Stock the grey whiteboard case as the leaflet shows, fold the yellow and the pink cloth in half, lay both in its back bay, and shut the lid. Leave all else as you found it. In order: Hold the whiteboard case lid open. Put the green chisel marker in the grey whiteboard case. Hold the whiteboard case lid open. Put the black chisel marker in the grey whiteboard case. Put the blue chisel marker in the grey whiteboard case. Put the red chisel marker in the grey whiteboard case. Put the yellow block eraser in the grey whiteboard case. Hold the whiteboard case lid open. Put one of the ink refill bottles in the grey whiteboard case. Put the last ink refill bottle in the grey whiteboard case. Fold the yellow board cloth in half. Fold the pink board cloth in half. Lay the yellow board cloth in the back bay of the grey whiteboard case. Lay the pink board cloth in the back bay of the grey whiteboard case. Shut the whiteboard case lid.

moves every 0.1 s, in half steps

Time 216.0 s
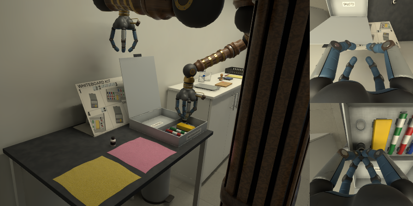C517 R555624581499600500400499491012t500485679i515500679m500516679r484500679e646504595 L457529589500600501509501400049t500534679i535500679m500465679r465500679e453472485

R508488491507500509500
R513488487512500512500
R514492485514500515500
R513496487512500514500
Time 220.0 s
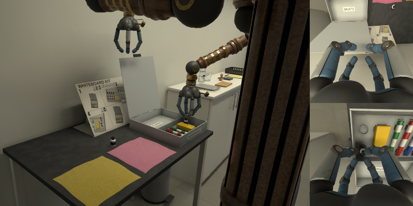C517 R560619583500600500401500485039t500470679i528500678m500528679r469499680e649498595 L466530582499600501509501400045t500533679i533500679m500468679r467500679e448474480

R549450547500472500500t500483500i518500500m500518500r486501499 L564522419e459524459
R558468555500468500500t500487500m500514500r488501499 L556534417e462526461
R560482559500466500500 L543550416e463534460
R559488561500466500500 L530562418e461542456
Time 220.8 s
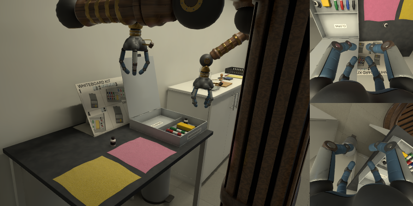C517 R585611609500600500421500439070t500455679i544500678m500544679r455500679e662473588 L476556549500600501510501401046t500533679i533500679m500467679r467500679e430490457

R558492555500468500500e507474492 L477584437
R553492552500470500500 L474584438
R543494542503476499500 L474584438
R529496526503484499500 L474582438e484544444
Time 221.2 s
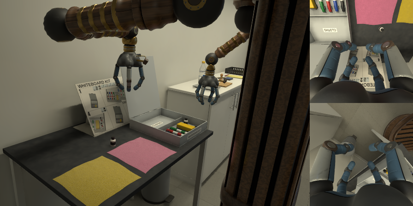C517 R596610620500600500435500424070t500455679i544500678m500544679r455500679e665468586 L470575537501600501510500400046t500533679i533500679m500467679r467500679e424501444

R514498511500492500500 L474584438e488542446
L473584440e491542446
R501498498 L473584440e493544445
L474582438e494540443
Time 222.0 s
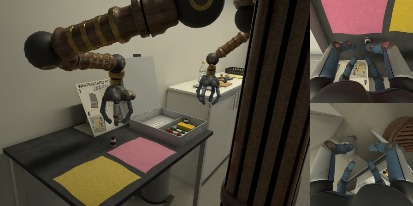C517 R597610621500600500436499423070t500455679i544500678m500544679r455500679e665468585 L459611511501600500510500400046t500533679i533500679m500467679r467500679e422520417

L483556458
L488538470
L494518483
hold
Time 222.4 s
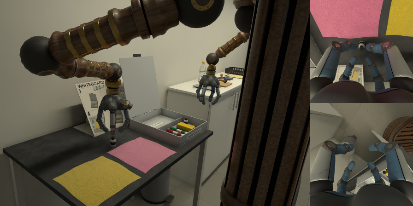C517 R597610621500600500436499423070t500455679i544500678m500544679r455500679e665468585 L456619506501600500510500400046t500533679i533500679m500467679r467500679e422523410

hold
hold
hold
L499500497
L498500499
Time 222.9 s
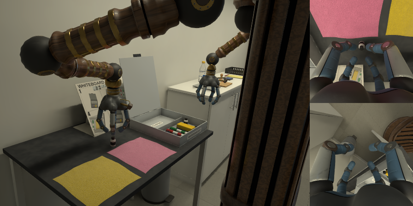C517 R597610621500600500436499423070t500455679i544500678m500544679r455500679e665468585 L456619506500600500510500400046t500533679i533500679m500467679r467500679e422523410

hold
hold
hold
L499510497
L498524499500498500500
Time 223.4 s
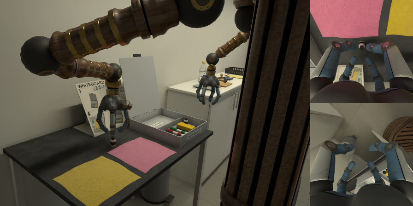C517 R597610621500600500436499423070t500455679i544500678m500544679r455500679e665468585 L456620506500600500510500400046t500533679i533500679m500467679r467500679e422523411

L498532499
L498532499
L498530499
L501524498
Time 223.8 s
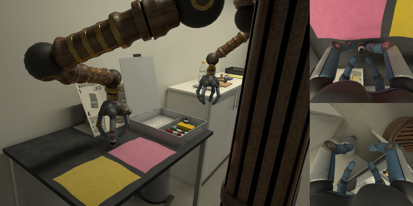C517 R597610621500600500436499423070t500455679i544500678m500544679r455500679e665468585 L456627507501600500511500401046t500533679i533500679m500467679r467500679e424527411

L502514497
hold
hold
Lt500497500i497500500m500503500r503500500
Lt500492500i491500500m500508500r509500500
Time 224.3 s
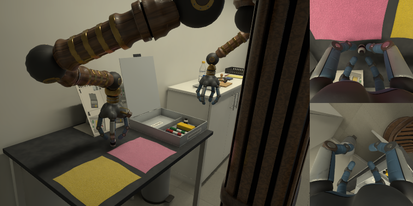C517 R597610621500600500436499423070t500455679i544500678m500544679r455500679e665468585 L456629507501600500511500401045t500532679i533500679m500468679r468500679e424528411

Lt500488500i488500500m500512500r513500500
Lt500488500i487500500m500513500r513500500
Lt500488500i487500500m500513500r512500500
Lt500497498i494500497m500506497r506500497
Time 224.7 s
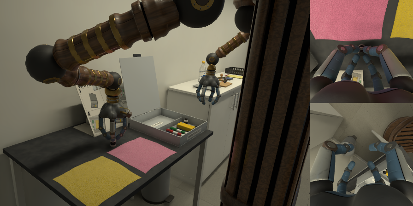C517 R597610621500600500436499423070t500455679i544500678m500544679r455500679e665468585 L456629507500600500511500401018t500518679i519500680m500481680r481500680e424528411

Lt500498500i497500499m500503499r503500499
Lt500498499i497500498m500503498r504500498
Lt500494498i492500497m500508497r508500497
Lt500492496i487500494m500513494r513500494
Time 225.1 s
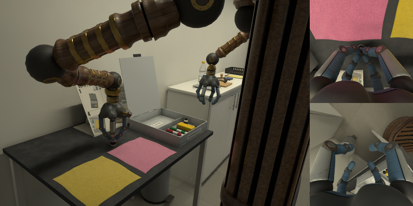C517 R597610621500600500436499423070t500455679i544500678m500544679r455500679e665468585 L456629507500600500511500401013t500516679i517500679m500483679r484500679e424528411

Lt500491496i486500493m500514493r514500493
hold
hold
hold
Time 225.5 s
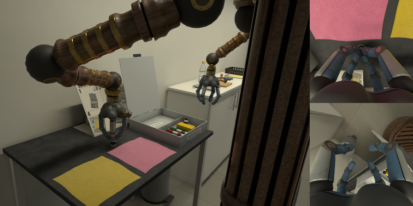C517 R597610621500600500436499423070t500455679i544500678m500544679r455500679e665468585 L456629507500600500511500401011t500516679i516500679m500484679r484500679e424528411

L501476498e492482505
L503450499
L516426505
L532414512502498501500
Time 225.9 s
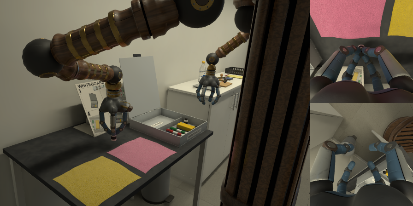C517 R597610621500600500436499423070t500455679i544500678m500544679r455500679e665468585 L457619507500600500511500401011t500516679i516500679m500484679r484500679e422524412

L556420527e496470546
L578440537501500503500
L593466546502502504500
L599486549502500504500
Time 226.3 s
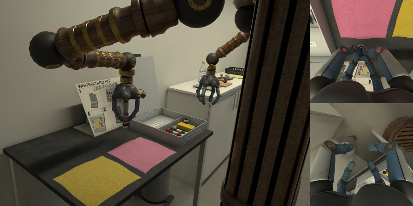C517 R597610621500600500436499423070t500455679i544500678m500544679r455500679e665468585 L472606516498600502511502401011t500516679i516500679m500484679r484500679e423520424

L601494549e534516595
L601496549503500502500e541514596
L600500548505500503500e545516592
L600500548e551516591
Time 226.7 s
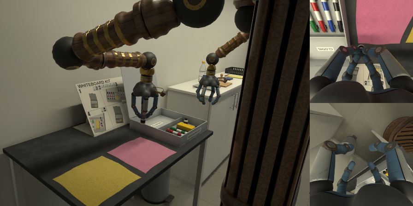C517 R597610621500600500436499423070t500455679i544500678m500544679r455500679e665468585 L494606527496600503512504401011t500516679i516500679m500484679r484500679e432524444

L600498548503500502500e555514588
L600498548505502503500e562512591
L601498549505502503500e566510585
L601498549503500502500e573508585
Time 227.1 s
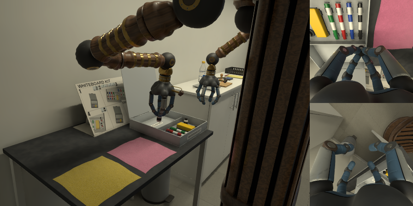C517 R597610621500600500436499423070t500455679i544500678m500544679r455500679e665468585 L516606538493600506511506401011t500516679i516500679m500484679r484500679e445526464

L600498548503500502500e576504583
L600496548505500503500e580502578
L600496548505500503500e584500573
L600498548505500503500e589498569
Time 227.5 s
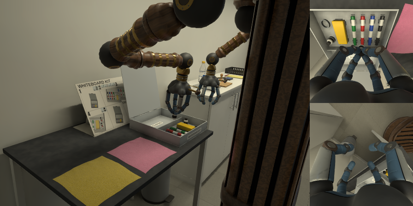C517 R597610621500600500436499423070t500455679i544500678m500544679r455500679e665468585 L538606550491599507511508401011t500516679i516500679m500484679r484500679e462526481

L600498548505500503500t500491495i487499494m499512494e594496565
L599500549e597496560
L597508548505502503500e601498553
L593522546e603502545
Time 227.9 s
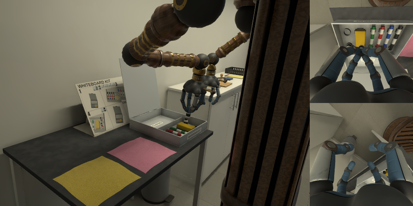C517 R597610621500600500436499423070t500455679i544500678m500544679r455500679e665468586 L560607561488599509511510401012t500515679i515500679m500484679r484500679e484526494

L580544538504500500500e593508532
L558564528504500500500
L531562514
L510548503
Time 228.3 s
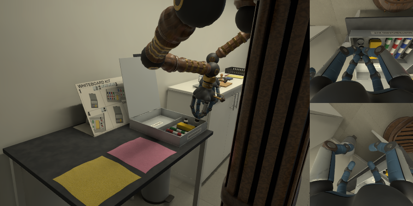C517 R597610621500600500436499423070t500455679i544500678m500544679r455500679e665468586 L574619568487599510511511401012t500515679i515500679m500484679r484500679e501529499

L498526499
hold
hold
hold
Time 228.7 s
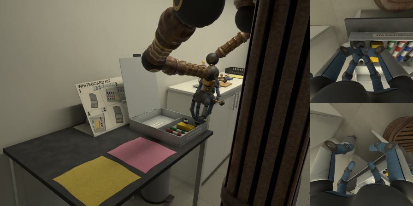C517 R597610621500600500436499423070t500455679i544500678m500544679r455500679e665468586 L573622568487599511511512401012t500515679i515500679m500484679r484500679e501531498

L501504494
L502510492503500499500
L501512494
L502508497
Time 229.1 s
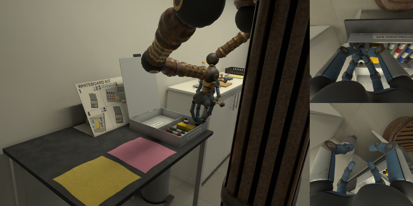C517 R597610621500600500436499423070t500455679i544500678m500544679r455500679e665468586 L574624567488599512511513401012t500515679i515500679m500484679r484500679e501532497

L502504497498500499500
L503502495496500495500
L498502499492500490500
L492506502489500484500t500492495i487499492m499513493r513500493
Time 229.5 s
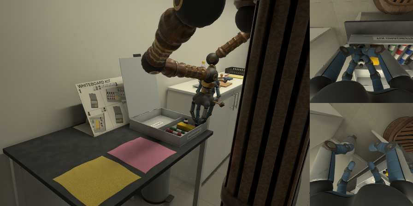C517 R597610621500600500436499423070t500455679i544500678m500544679r455500679e665468586 L574625568491599509511510401012t500515679i516500679m500484679r484500679e501533497

L491508504487500483500
L492510502489500487500t500494497i490499494m499510495r510500495e501502498
L496504500493500491500t500498499i497500498m500503498r503500498
L498498496t500501500i501500500m500499500r499500500
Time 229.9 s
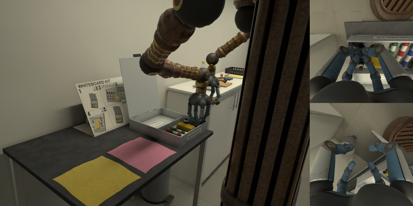C517 R597610621500600500436499423070t500455679i544500678m500544679r455500679e665468586 L572627569501600501511501401012t500516679i516499679m500484679r484500679e499534496

Lt500501500i501500500m500499500r499500500
Lt500502500i502500500m500498500r498500500
Lt500502500i502500500m500498500r498500500
Lt500505500i506500500m500494500r494500500
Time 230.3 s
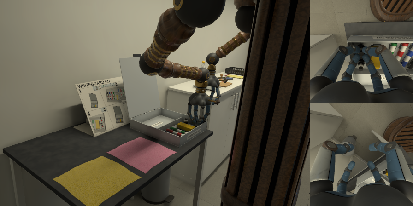C517 R597610621500600500436499423070t500455679i544500678m500544679r455500679e665468586 L572627568501600501511500401017t500518679i518499679m500482679r482500679e499534495

Lt500505500i506500500r494500500
Lt500504500
Lm500498500
hold
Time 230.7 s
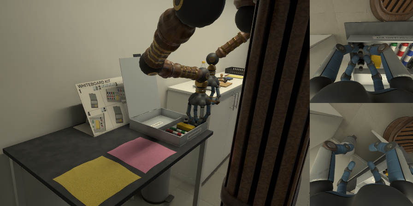C517 R597610621500600500436499423070t500455679i544500678m500544679r455500679e665468586 L572627568501600501511500401027t500523679i524499679m500477679r476500679e499534495

L498488496
L495470492500502500500
R493498489t500496500i505500500m500504500r496500500 L482456480500506500500t500505500i504501500m500496500r496500500
R480498474500496500500 L457454458503514499500t500510500i510501500m500490500r491500500
